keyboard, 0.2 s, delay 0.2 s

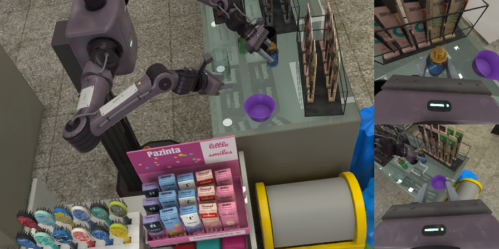R -69 1154 1009, 59 64 49, 64 0 -77, 44. L 121 1364 1299, 65 65 -40, -52 -1 -85, 44. Camera 2503, -14 80 58, 99 17 0

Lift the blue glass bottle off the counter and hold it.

R> d6 f9 w6 L> a16 r8 s35 e7 x10
